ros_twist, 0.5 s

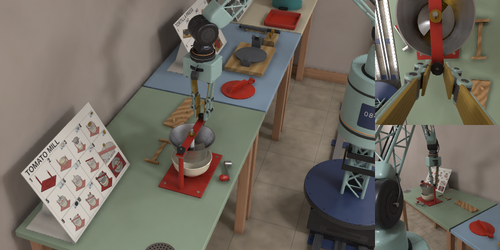R 604 -624 209, -1 1 -100, -17 -99 0, 29. Base. Camera 2058 -108 1270, -75 -30 -59, -37 93 0

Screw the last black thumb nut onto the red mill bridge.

twist: {linear: {x: -0.001, y: -0.001, z: 0.000}, angular: {x: 0.00, y: -0.01, z: -1.52}}
gripper: {position: 0.017}
cmd_vel: {linear: {x: 0.000, y: 0.000}, angular: {z: 0.000}}
